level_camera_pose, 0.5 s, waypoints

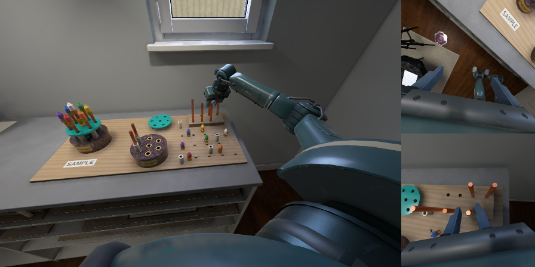R 56 349 650, -20 85 48, 93 1 37, 32. L -542 193 95, 0 100 0, 85 0 52, 110. Base. Head -32 40. Camera 490, 0 65 76, 100 0 0
R514587413480585548593501537032 L364548274500600500585500552110 B500500500 E500500

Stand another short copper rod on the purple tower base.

R514593413480585548593501537032
